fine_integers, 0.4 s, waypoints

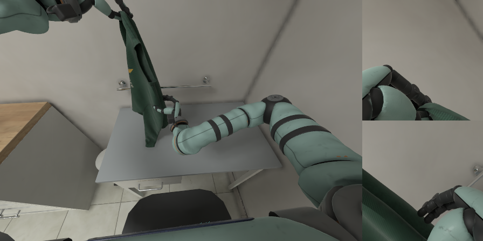R 451 37 560, 60 80 -5, 80 -60 -1, 50, tips 13 9 104, 18 71 106, 3 71 105. L 525 94 812, 41 -65 -64, -64 30 -71, 0, tips 12 -31 105, 18 -41 105, 3 -38 105. Base. Head -6 49. Camera 85 -7 882, 64 -7 -77, -10 -99 0
45104,3716,55997,-17148,-8448,-16297,4979,1286,861,10422,1771,7094,10559,338,7105,10522,52471,9406,81207,-12701,24744,-13002,0,1197,-3109,10494,1800,-4083,10509,311,-3803,10507,0,0,0,-1001,8492

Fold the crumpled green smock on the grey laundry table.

46507,5701,55861,-17152,-8445,-16282,4969,1300,833,10423,1776,7148,10561,351,7103,10518,52431,9430,81216,-12694,24749,-12993,0,1650,-6166,8945,1505,-2109,9415,444,-2876,9927,13,0,-1,-982,8486
